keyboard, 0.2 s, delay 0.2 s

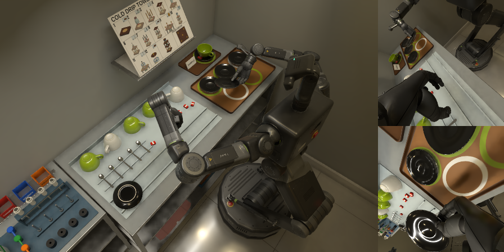R 260 1128 1130, -63 5 -77, -1 100 6, 0, tips 17 41 124, 20 57 125, 4 53 125, -11 47 120, -28 51 109. L -80 1049 731, -22 96 -20, -71 -29 -64, 52, tips 15 -13 124, 24 -80 125, 6 -80 126, -10 -40 66, -21 -39 59. Base. Camera 1284, 0 81 58, 100 0 0

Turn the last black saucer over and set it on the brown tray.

R> d19 f8 w27 i6 q2 l5 thumb -1 0 -1 L> a27 f23 s33 k1 j1
